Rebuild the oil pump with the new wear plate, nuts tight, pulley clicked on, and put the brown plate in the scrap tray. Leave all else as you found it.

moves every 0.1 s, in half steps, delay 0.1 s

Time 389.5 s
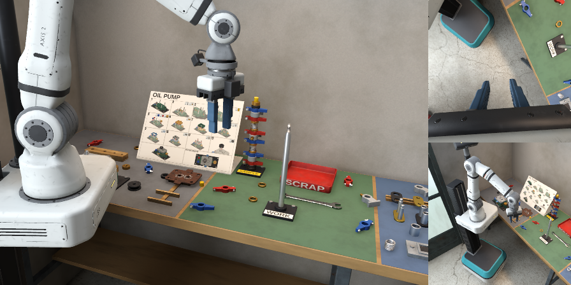C521 R508577462500600500573500569036e422476465

B522487411
B524481423
B521482418
B518484414
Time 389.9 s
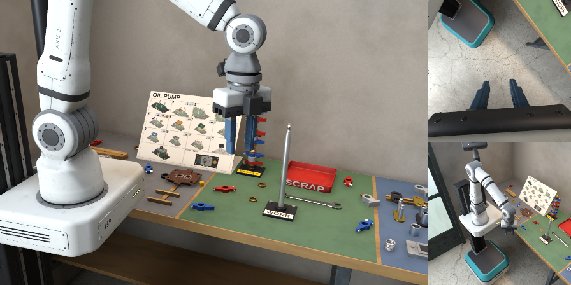C521 R516578431500600500588500548036e433476457

B521478422
B521474426
B517478423
B518475426
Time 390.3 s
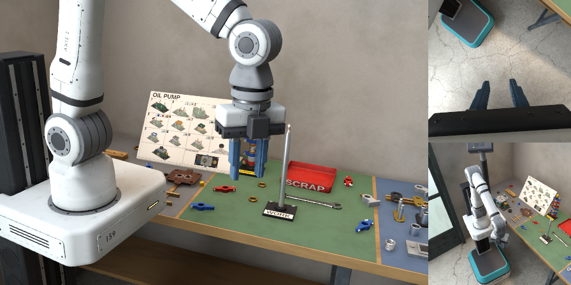C521 R514578403499600500597500525036e441476448

B521470441
B520470441
B517472441
R499494516498498499500 B520468452
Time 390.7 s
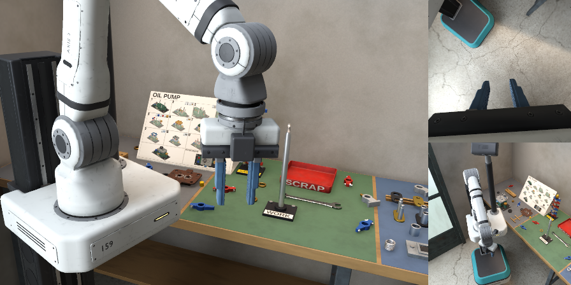C521 R508578382500600500600500505036e445476439

R501502496 B519467459
B516469465
B514468470
B513466482
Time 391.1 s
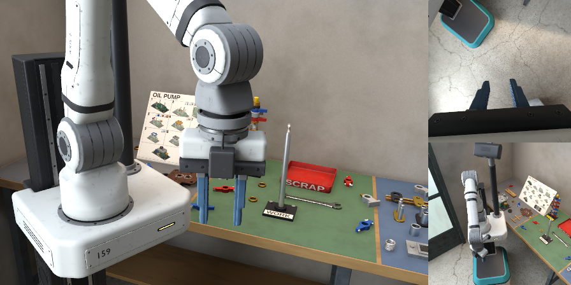C521 R503577369500600500600500493036e447476432

B510466488
B506467494
R501496508 B504466499
hold
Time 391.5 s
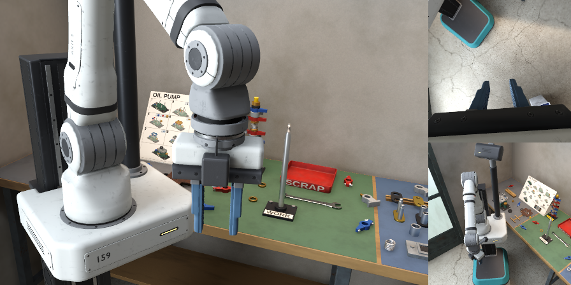C521 R501577363500600500599500489036e448476428

hold
hold
hold
hold
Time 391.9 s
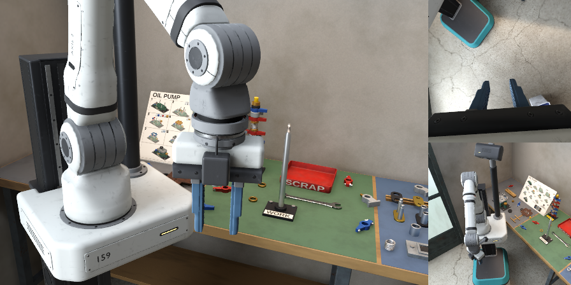C521 R501577363500600500599500489036e448476428

hold
hold
hold
hold
B500500501
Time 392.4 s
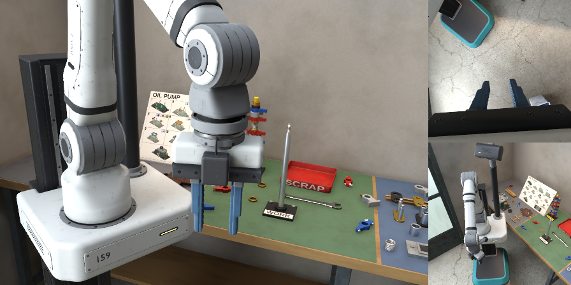C521 R501577363500600500599500489036e448476428

B501500504
B503500510
B506500518
B507500527
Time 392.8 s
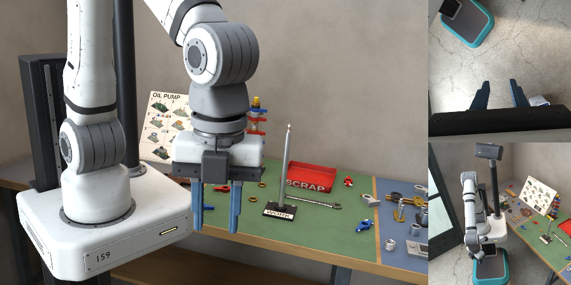C521 R502577363500600500599500489036e448476428

R502500501 B508500537
B508501546
B509501554
B511501562
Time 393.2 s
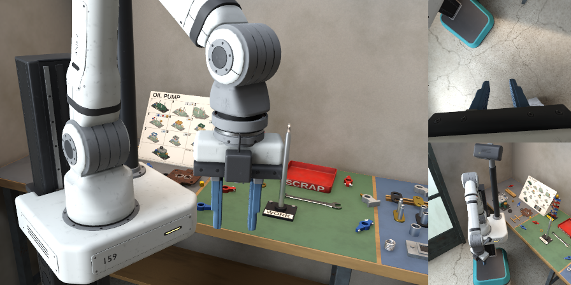C521 R509577366500600500600500495036e451476427

B512502570
R502500501 B513502577
B514503583
B515504588
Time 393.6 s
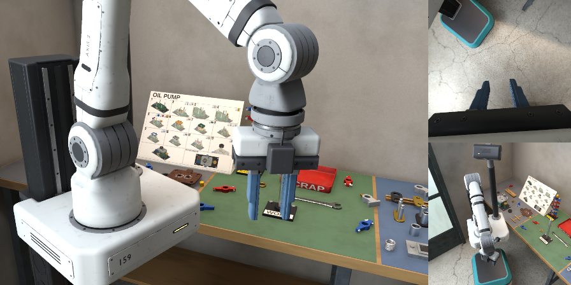C521 R522577374500600500600500508036e457476427

B516505595
B517506600
R499500502 B518507604
B519509604
